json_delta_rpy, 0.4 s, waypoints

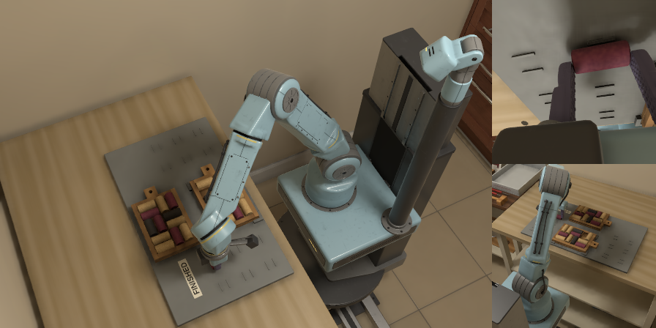R 495 152 42, 0 0 -100, 0 -100 0, 47. Camera 703 745 1408, -25 -50 -83, -90 43 0

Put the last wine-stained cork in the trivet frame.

{"arm": {"position": {"x": -0.1, "y": 0.1, "z": 3.5}, "grip": 0.52}}
